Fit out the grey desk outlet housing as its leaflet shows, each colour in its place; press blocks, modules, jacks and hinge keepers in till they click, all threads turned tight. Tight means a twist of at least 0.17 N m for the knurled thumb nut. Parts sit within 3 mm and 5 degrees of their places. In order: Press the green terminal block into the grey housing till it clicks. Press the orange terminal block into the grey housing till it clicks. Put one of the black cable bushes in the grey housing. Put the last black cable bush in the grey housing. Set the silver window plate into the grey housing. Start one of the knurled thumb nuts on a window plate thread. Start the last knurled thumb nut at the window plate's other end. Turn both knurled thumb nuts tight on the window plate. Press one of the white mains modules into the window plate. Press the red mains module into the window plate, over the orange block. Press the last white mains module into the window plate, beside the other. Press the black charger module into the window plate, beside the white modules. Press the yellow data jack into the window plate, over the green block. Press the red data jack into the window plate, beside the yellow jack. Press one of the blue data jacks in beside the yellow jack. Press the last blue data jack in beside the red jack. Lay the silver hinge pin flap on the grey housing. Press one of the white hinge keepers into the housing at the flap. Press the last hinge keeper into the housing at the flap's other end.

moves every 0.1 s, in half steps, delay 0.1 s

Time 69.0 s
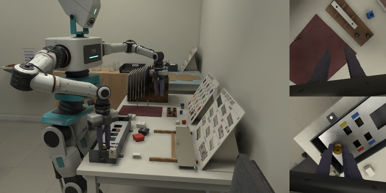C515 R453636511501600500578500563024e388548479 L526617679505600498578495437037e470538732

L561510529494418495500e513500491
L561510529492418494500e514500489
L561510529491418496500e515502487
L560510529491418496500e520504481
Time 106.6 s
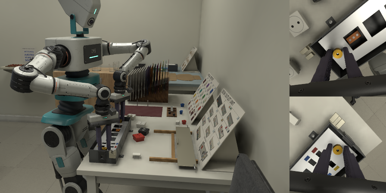C515 R453636511501600500418500442030e387550480 L463636602499600500450499413029e497533658

R500500500500392500500 L500500500500392500500
R500500500500392500500 L502500501500392500500
R500500500500394500500e503492499 L500500500500392500500e500512504
R500500500498394499500 L500500500502392501500
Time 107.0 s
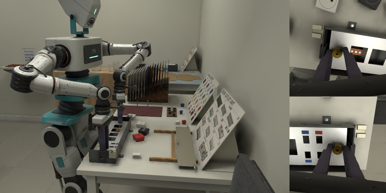C515 R453636511500600500487500401030e387549480 L463636601500600499530499405029e498536660

R500498500498392499500 L500500500502392501500
R500500500500392500500 L500500500500392500500
R500500500500392500500 L500500500500392500500e500514504
R500500500500392500500 L500500500500392500500
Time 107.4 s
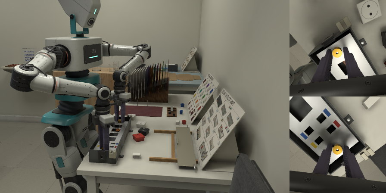C515 R453636511501600500563500423030e388548480 L463636602500600499590500457029e498539662

R500500500500392500500 L500500500500392500500
R500500500499392502500 L499500502502392501500
R500500500499392502500 L500502500502392501500e500516504
R500500500500392500500 L500502500500392500500
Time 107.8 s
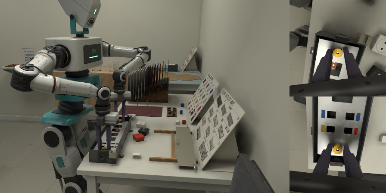C515 R453636511500600500600500504030e388548480 L463636602500600500589500547029e498544663

R500500500500392500500e499490497 L500500500500392500500
R500500500498392499500 L500498500500392500500
R502500501498392499500 L500500500500392500500
R498500499500392500500 L500500500500392500500e497524510
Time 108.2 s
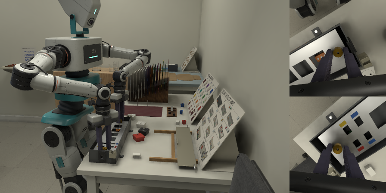C515 R453636511501600500572500569030e388547479 L463636602500600500536500593029e498548665

R498500499500392500500 L500500500500392500500
R500500500500398500500 L500500500500398500500e498516508
R500500500499424502500 L500502500500426500500
R501500498500456500484 L500500500500456500485
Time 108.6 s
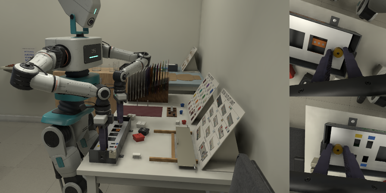C515 R453636511500600500498500600030e388547479 L463636602500600500456500590029e497553667

R500500500500480500500 L500500500500480500500
L500500500500494500500
hold
hold
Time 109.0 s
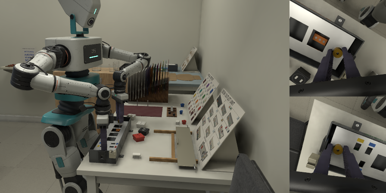C515 R453636511500600500489500599024e388547479 L463636602500600500448499585024e497554667

hold
R501500498500508500500 L501500498500508500500
R501500498500544500500 L501500498500544500500
R501500498500584500500 L501500498498584499500
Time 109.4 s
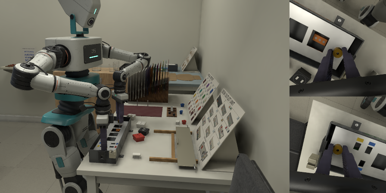C515 R453636511500600500496500600024e388547479 L463636602500600501453499588024e497554667

R501500498500602500500 L501500498498602499500e503476493
R501500498500606500500 L501500498500606500500
R501500498500606500500 L501500498500606500500
R501500498500606500500e500496500 L501500498500606500500e504474491
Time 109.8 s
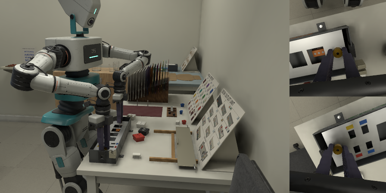C515 R453636512500600500566500575024e388548479 L463636602500600500528500596024e497550666

R501500498500606500500 L501500498500606500500
R501500498500604500500 L501500498500604500500
R501500498500604500500 L501500498498604499500e501478494
R501500498500606500500 L501500498498606499500
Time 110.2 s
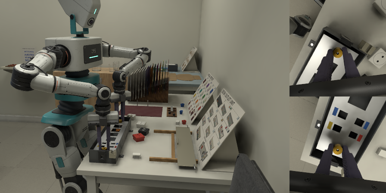C515 R453636512500600500600500505024e388548479 L463636602500600500588500547024e498545664

R501500498500606500500 L501500498500606500500
R501500498500606500500 L501500498500604500500
R501500498500604500500 L501498498500604500500e500478491
R501500498500604500500 L501498498500606500500
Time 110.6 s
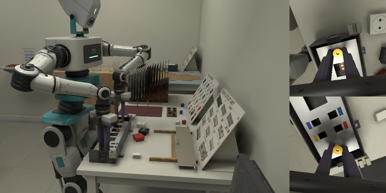C515 R453636512500600500566500425024e388549480 L463636602500600500592500460024e498540661

R501500498501606498500e498494499 L501498498500606500500
R501498498501606498500 L501498498500604500500
R501498498500604500500 L501498498500604500500e499480493
R501498498500604500500 L501498498499606502500
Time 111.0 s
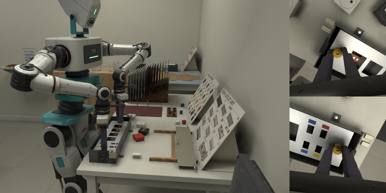C515 R453636511500600500492500400024e388548480 L463636602500600500535500406024e497536660

R501498498500606500500 L501498498500606500500
R501498498500606500500 L502498496498604499500
R501498498500606500500 L502498496498604499500e497482492
R501498498500606500500 L502498496498606499500
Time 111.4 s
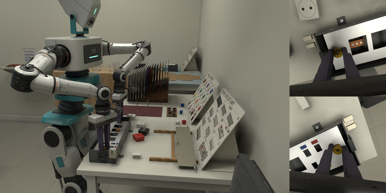C515 R453636511500600500422500437024e388549480 L463636602500600500457500410024e497533658

R501498498501604498500 L502498496498606499500
R500498500501604498500 L502498496498606499500
R500498500500606500500 L499498497499606502500e498484495
R500498500502600501500 L497498501499600502500
